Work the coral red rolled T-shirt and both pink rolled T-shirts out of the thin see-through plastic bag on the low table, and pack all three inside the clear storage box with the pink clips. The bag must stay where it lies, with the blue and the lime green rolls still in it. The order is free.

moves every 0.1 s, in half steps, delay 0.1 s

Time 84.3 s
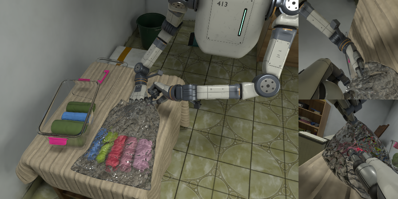C546 R491737455517585450468457416028t555604574i527643596m504650606r482645597l461621588e526659524 L499702441424564489515500401000t515459622i518446624m506455562r490457556l478458551e601657416

R487502508502500514500
R491502505502500512500
R494502503
hold
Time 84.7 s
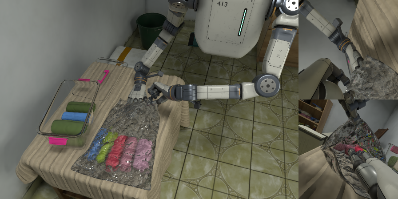C546 R488737456508587452472456415028t555604574i527643596m504650606r482645597l461621588e527659524 L499702441424564489515500401000t515459622i518446624m506455562r490457556l478458551e601656416

hold
hold
hold
hold
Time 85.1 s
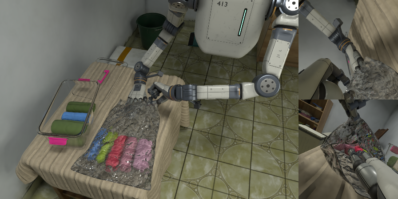C546 R488737456508587452472456415028t555604574i527643596m504650606r482645597l461621588e527659524 L499702441424564489515500401000t515459622i518446624m506455562r490457556l478458551e601657416

hold
Rl500499500
hold
Rl499502497
Rl499504495
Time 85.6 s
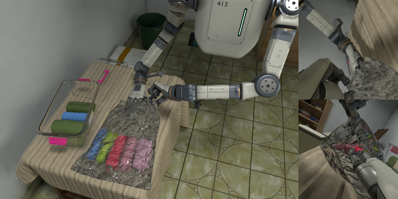C546 R488737456508587452472456415028t555604574i527643596m504650606r482645597l461619590e527659524 L499702441424564489515500401000t515459622i518446624m506455562r490457556l478458551e601657416

hold
hold
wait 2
R499500494498500502500
R498500486 L498500500
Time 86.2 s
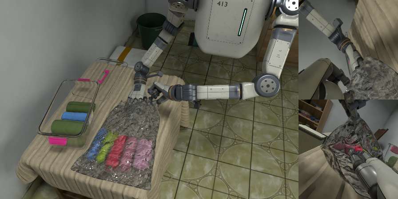C546 R488737456508587451472455415028t555604574i527643596m504650606r482645597l461620589e527660523 L499702441424564489515500401000t515459622i518446624m506455562r490457556l478458551e601657416

R497500476499502504500 L498498502
R496500468499502506500 L497498505
R495498462499500508500 L497498505
R493498461497500508500 L497498505
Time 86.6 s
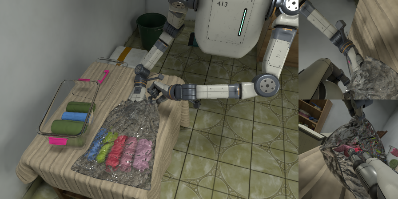C546 R487737450504587451473454416028t555604574i527643596m504650606r482645597l461620588e528661522 L498702441424564489515500401000t515459622i518446624m506455562r490457556l478458551e601656416

R495500460497502508500 L497498505
R495500460499502506500 L496498503
R493500463499500506500 L496498503
R491500463499500506500 L496498503
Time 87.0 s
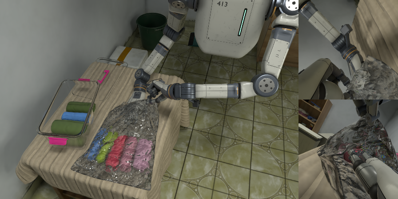C546 R486737442499586449475451417028t555604574i527643596m504650606r482645597l461620588e528663518 L497702442424564489515500401000t515459622i518446624m506455562r490457556l478458551e600656416

R491500465501500506500 L497498505
R491500467501500506500
R489500467501500506500 L498498502
R490500469501500504500 L498498502
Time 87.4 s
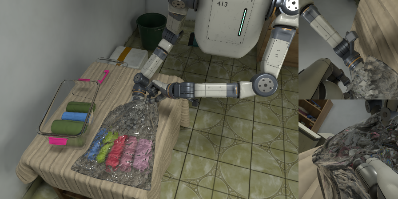C546 R483737434496586450477450416028t555604574i527643596m504650606r482645597l461621588e526665514 L497701443424564489515500401000t515459622i518446624m506455562r490457556l478458551e599656417

R490500469501500504500
R492500469501500506500
R489500467501500506500
R490500469501500504500
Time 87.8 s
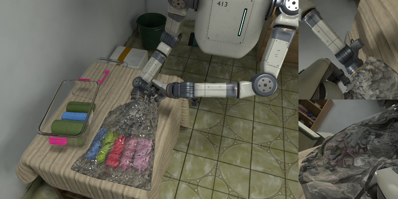C546 R481737427492586450479450416028t555604574i527643596m504650606r482645597l461621588e524667510 L497701443424564489515500401000t515459622i518446624m506455562r490457556l478458551e599656417

R490500471501500504500
R492500471501500504500
R493500479503500504500e500506482
R494500487m500499500e502504486
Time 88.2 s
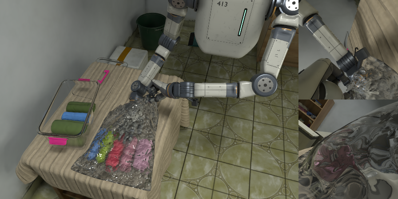C546 R479737421490586451481450416028t555604574i527643596m504650606r482645597l460621588e522668505 L497701443424564489515500401000t515459622i518446624m506455562r490457556l478458551e599656417

R499500494m500503496e501502494
R500500498e500500498
hold
hold
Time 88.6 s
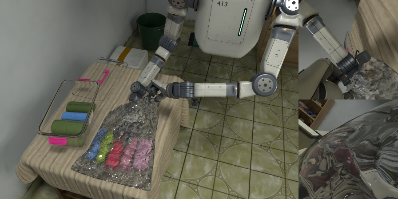C546 R479737420489587451481450415028t555604574i527643596m504650607r482645597l460621588e522669503 L497701443424564489515500401000t515459622i518446624m506455562r490457556l478458551e599656417

Rl500499500
hold
Rl500502497
Rl499504495
hold
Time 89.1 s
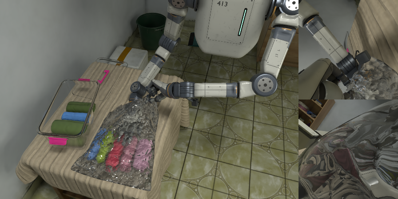C546 R479737420489587451481450415028t555604574i527643596m504650606r482645597l461619591e522669503 L497701443424564489515500401000t515459622i518446624m506455562r490457556l478458551e599656417

hold
R500502500
R500506500
R500508498
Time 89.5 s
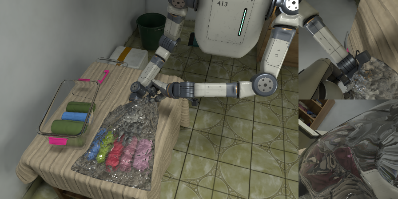C546 R479738420489587451481450415028t555604574i527643596m504650606r482645597l461620589e522669503 L497701443424564489515500401000t515459622i518446624m506455562r490457556l478458551e599656417

R500510500502500500500
R500510500
R500512500502500500500
R502512500502500500500i500500501
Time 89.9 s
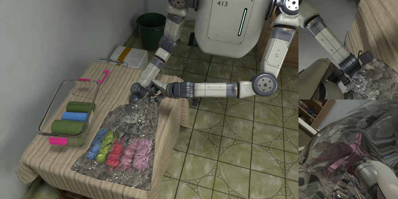C546 R479740420489587452481451415029t555604574i527644596m504650606r482645597l461620589e522669502 L497701443424564489515500401000t515459622i518446624m506455562r490457556l478458551e599656417

R500500500500500500500
R500498500502500500500l500503496
Ri500498502r501498502
Ri500498502l500502497
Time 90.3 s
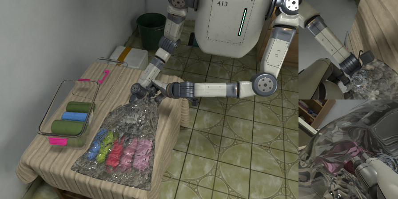C546 R479740420489587452481451415029t555604574i527644596m504650606r482646596l461621588e522670501 L497701443424564489515500401000t515459622i518446624m506455562r490457556l478458551e599656417

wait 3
Ri500499502
hold
hold
R500502500502500500500r500498502
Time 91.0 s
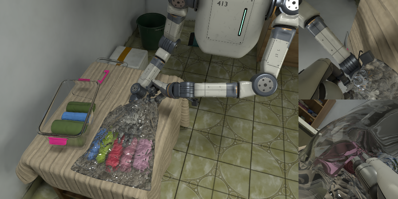C546 R479740420489587452481451415029t555604574i527644597m504650606r483645597l461621588e522669501 L497701443424564489515500401000t515459622i518446624m506455562r490457556l478458551e599656417

Ri501499501
hold
R500504500
R500504502i500498502r499499502
R503504506i500498502
R504502516
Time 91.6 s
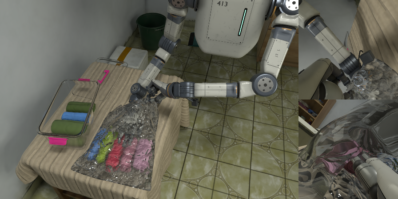C546 R479740420489587452481451415029t555604574i527644597m504650606r483645597l461621588e522669501 L497701443424564489515500401000t515459622i518446624m506455562r490457556l478458551e599656417

R508502525
R508504531
R511504535
R511504537i499498502r500498501
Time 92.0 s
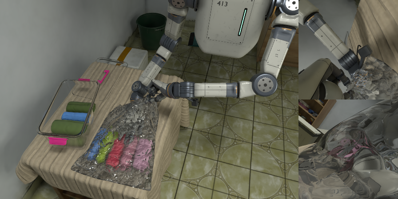C546 R480740424489587452481451415029t555604574i527644597m504650606r482645597l461621588e524669504 L497701443424564489515500401000t515459622i518446624m506455562r490457556l478458551e599656417

R511502537
R509502535
R509502535r501499501
R509502533i500501499r500501500
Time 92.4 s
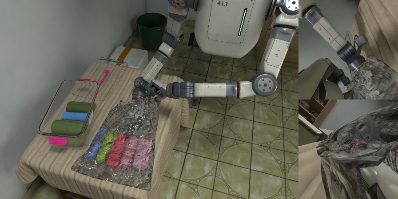C546 R482740432489587453481452415028t555604574i526642598m504650606r482643598l461621588e527667509 L497701443424564489515500401000t515459622i518446624m506455562r490457556l478458551e599656417

R511502535r500501499
R509502535r500501499
R509504535
R509504533
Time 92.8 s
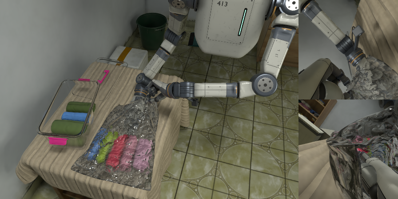C546 R484741440489587453481452415028t555604574i526643597m504650606r482644598l461621588e529666513 L497701443424564489515500401000t515459622i518446624m506455562r490457556l478458551e599656417

R511504533
R511504533
R511504533l500499500
R506504527
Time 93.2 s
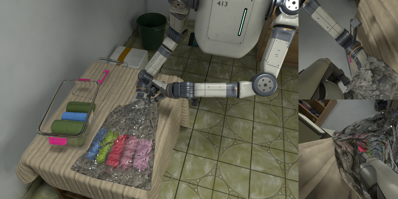C546 R486742447489587453481452415028t555604574i526643597m504650606r482645597l461621588e531664516 L497701443424564489515500401000t515459622i518446624m506455562r490457556l478458551e599656417

R505504520l499502497
R503502510l499504495
hold
hold
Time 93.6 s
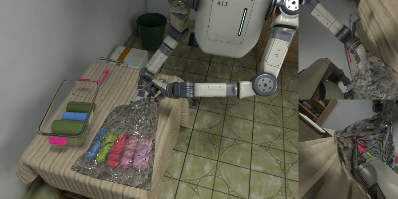C546 R487742451489587453481452415028t555604574i526643597m504650606r482645597l461620589e532663517 L497701443424564489515500401000t515459622i518446624m506455562r490457556l478458551e599656417

hold
hold
Rm500499500
Rm500503496
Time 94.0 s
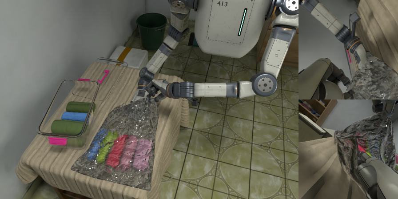C546 R487742451489588453481452415028t555604574i526643597m504650606r482645597l461620589e532663517 L497701443424564489515500401000t515459622i518446624m506455562r490457556l478458551e599656417

Rm500504495
hold
R499496496502500500500
R499492490 L500498500
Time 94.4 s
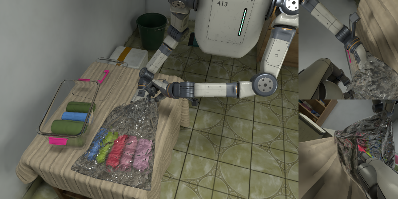C546 R487742451489588453481452415028t555604574i526643597m504650607r482645597l461620588e532663517 L497701443424564489515500401000t515459622i518446624m506455562r490457556l478458551e599656417

R496486482502500502500 L500496498
R495482476505498503500 L500496498
R494478473506498501500e478488519 L500496498
R494478471506498501500e472488520 L499494496
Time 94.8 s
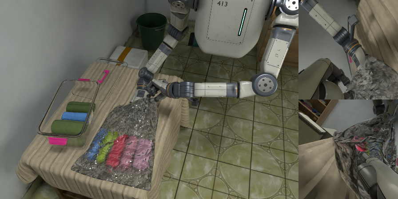C546 R487739448489589455482454413028t555604574i526643597m504650606r482645597l461620588e532663519 L497701443424564489515500401000t515459622i518446624m506455562r490457556l478458551e599656416

R494482469505498503500e475494510 L499494496
R493486467505500503500e478498503 L500496498
R491490465505500503500e475500497 L500496498
R491494463505500503500e473502492 L499494496
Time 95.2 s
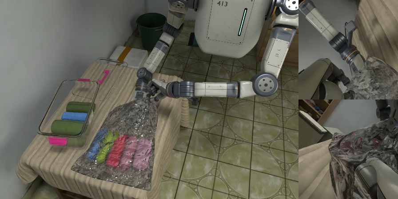C546 R485736441488590459484457411028t555604574i526643597m504650606r482645597l461621588e526661521 L496699442424564489515500401000t515459622i518446624m506455562r490457556l478458551e599655416

R491496463505498503500e470504490 L499494496
R491496463505498503500 L500496498
R491498465504500501500
R491498465504500501500 L500498500
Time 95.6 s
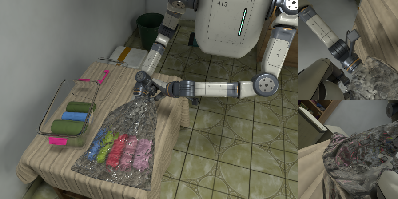C546 R483735432485591462486460409028t555604574i526643597m504650606r482645597l461621588e518661519 L496698442424564489515500401000t515459622i518446624m506455562r490457556l478458551e599655415

R491496463505500503500
R491496463505500503500
R491498465505498503500 L500500500
R492498469505498503500
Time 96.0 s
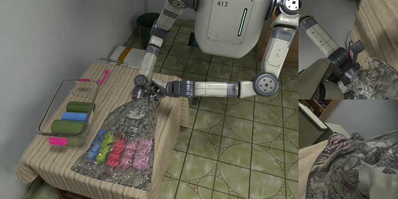C546 R481734425484592465486463408028t555604574i526643597m504650606r482645597l461621588e510661516 L496698441424564489515500401000t515459622i518446624m506455562r490457556l478458551e599655415

R493498477
R496498486502500502500
hold
hold
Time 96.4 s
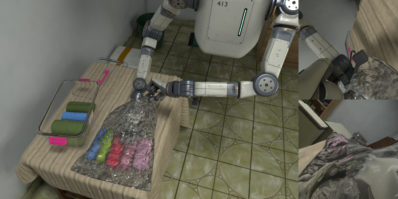C546 R480734420482593467487465407028t555604574i526643597m504650606r482645597l461621588e502660512 L496698441424564489515500401000t515459622i518446624m506455562r490457556l478458551e599655415

Rl500499500
hold
Rl499502497
Rl499504495
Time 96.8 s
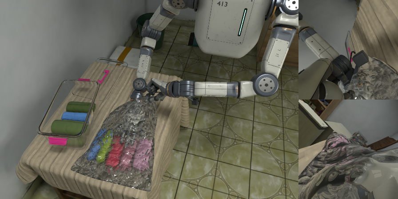C546 R480734420482593467488465407028t555604574i526643597m504650606r482645597l461619590e502659512 L496698441424564489515500401000t515459622i518446624m506455562r490457556l478458551e599655415

hold
hold
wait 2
R500502498
R500504498m500499500
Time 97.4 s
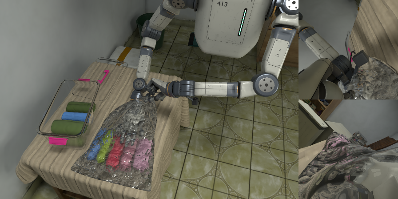C546 R480734420482593467488465407028t555604574i526643597m504650606r482645597l461620589e502659512 L496698441424564489515500401000t515459622i518446624m506455562r490457556l478458551e599655415

R500508500m500503496
R500510500
R502512500m500505493
R500512500500500500500m500505494
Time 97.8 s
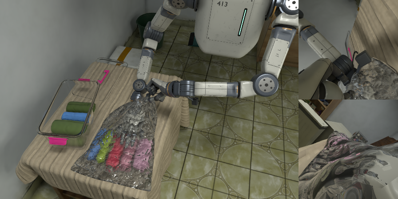C546 R480735420482593467487465407028t555604574i526643597m504650606r482645597l461620588e504661511 L496698441424564489515500401000t515459622i518446624m506455562r490457556l478458551e599655415

R500512500m501504494
R500512500m501501497
R500514500m501501496
R500514500
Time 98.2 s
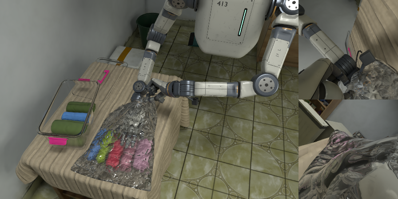C546 R480737420482592466487464408030t555604574i526644596m504653603r482645597l461620588e508663510 L496698442424564489515500401000t515459622i518446624m506455562r490457556l478458551e599655415

R500516500m501501495
R500516502l500502496
R500500500500500500500i500498503m501502498l500500499
R500498500502500500500t500500501m501502497l500500499
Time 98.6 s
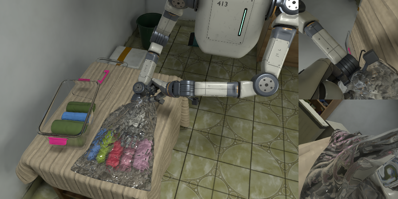C546 R480738419482592465488462408032t555604574i527645595m505656596r482645597l461621588e512665509 L496698442424564489515500401000t515459622i518446624m506455562r490457556l478458551e599655415

Ri500497504m500498504l499503495
Rm500497506
Ri500497503l499504493
Rm500498504l500500499
